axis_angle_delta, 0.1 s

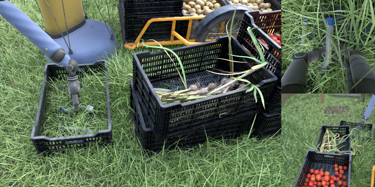R 417 -442 60, 27 -28 -92, -74 55 -39, 15, tips 0 -18 176, 15 19 178, -15 19 178. Camera 1357 -1058 1251, -42 57 -71, 79 61 2

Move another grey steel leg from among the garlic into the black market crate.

position: -0.1 -0.1 -0.7; rotation: -0.07 1.00 -0.05 0.1; gripper: 0.1; thumb: 0.0 2.2 -1.0; index: 0.0 -1.8 -0.7; middle: 0.0 -1.7 -0.7
